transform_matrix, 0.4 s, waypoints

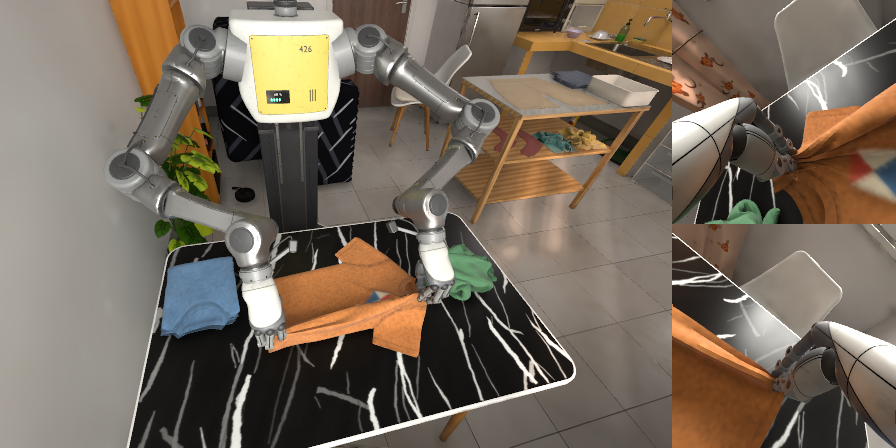R 729 -133 806, 0 0 -100, 100 8 0, 0, tips 17 43 134, 26 56 136, 2 54 135, -11 49 130. L 703 234 807, 0 0 -100, -100 -7 0, 0, tips 16 -38 135, 26 -53 135, 8 -54 137, -11 -51 132. Base. Camera 1094 -113 1461, -71 20 -67, 23 97 4
right matrix: -0.078 0.997 0.002 0.729 0.997 0.078 0.002 -0.133 0.001 0.002 -1.000 0.806; gripper: 0.000; thumb: 0.017 0.043 0.134; index: 0.026 0.056 0.136; middle: 0.002 0.054 0.135; ring: -0.011 0.049 0.130
left matrix: 0.071 -0.997 -0.001 0.703 -0.997 -0.071 -0.004 0.234 0.004 0.001 -1.000 0.807; gripper: 0.000; thumb: 0.016 -0.038 0.135; index: 0.026 -0.053 0.135; middle: 0.008 -0.054 0.137; ring: -0.011 -0.051 0.132
base: 0.000 0.000 0.000

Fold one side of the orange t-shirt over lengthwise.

right matrix: -0.077 0.997 -0.001 0.724 0.997 0.077 0.000 -0.135 0.001 -0.001 -1.000 0.834; thumb: 0.024 0.088 0.107; index: 0.019 0.030 0.122; middle: 0.006 0.042 0.127; ring: -0.011 0.052 0.132
left matrix: 0.069 -0.998 -0.004 0.698 -0.998 -0.069 -0.005 0.234 0.004 0.004 -1.000 0.835; thumb: 0.023 -0.087 0.108; index: 0.017 -0.027 0.121; middle: 0.005 -0.037 0.127; ring: -0.011 -0.052 0.132
